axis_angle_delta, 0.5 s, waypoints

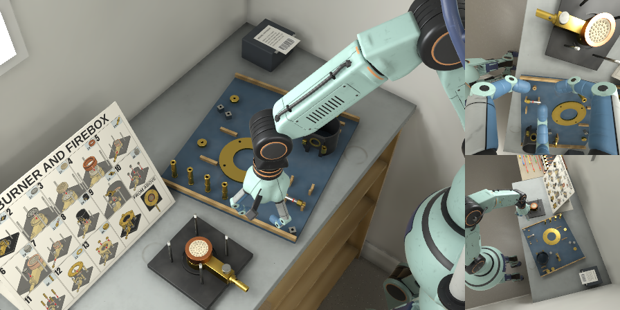R 338 298 143, 0 1 -100, 97 -23 0, 43, tips 0 -29 133, 25 15 133, -26 15 132. Base. Camera -48 901 1229, 39 -49 -78, -79 -61 0

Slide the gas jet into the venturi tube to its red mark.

position: -0.9 -11.9 -2.7; rotation: 0.00 0.01 -1.00 56.7; gripper: 4.3; thumb: 0.0 -0.1 0.0; index: 0.0 0.0 0.0; middle: 0.0 0.0 0.0
